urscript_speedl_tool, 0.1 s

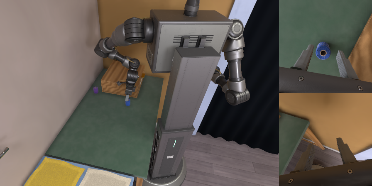R 453 781 1185, -24 72 66, 93 -2 36, 50. L -46 890 974, -17 98 1, 4 0 100, 52. Base. Camera 969, 4 65 76, 100 -6 0

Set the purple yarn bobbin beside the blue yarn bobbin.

speedl(in_tool([0.000, 0.000, 0.000, 0.00, 0.00, 0.00]), a=5) # right
rq_move(140) # right
speedl(in_tool([0.155, 0.040, 0.026, 0.02, 0.01, -0.07]), a=5) # left
rq_move(134) # left
set_base([0.000, 0.000, 0.00])
